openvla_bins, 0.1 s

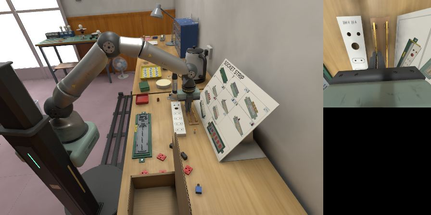R 143 12 903, 6 81 59, 100 -9 2, 3. Base. Camera 575, -6 -81 -58

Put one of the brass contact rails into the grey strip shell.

117 127 117 128 128 128 0 128 128 128
